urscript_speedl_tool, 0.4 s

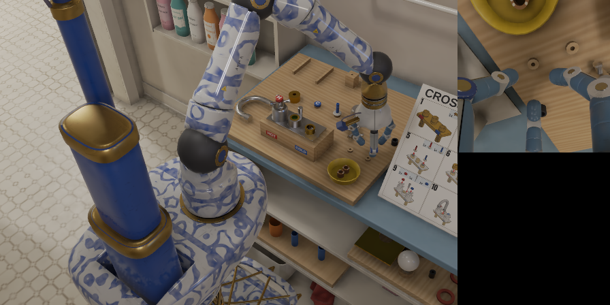R 273 987 990, 6 100 3, 12 -4 99, 40, tips 0 -28 146, 24 14 147, -24 14 146. Base. Camera 1799, -7 70 71, 99 10 0

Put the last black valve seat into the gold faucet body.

speedl(in_tool([-0.135, 0.120, 0.028, 0.20, 0.01, 0.74]), a=5)
rq_move(183)
set_thumb([0.000, 0.000, 0.000])
set_index([0.000, 0.000, 0.000])
set_middle([0.000, 0.000, 0.000])
set_base([0.000, 0.000, 0.000])
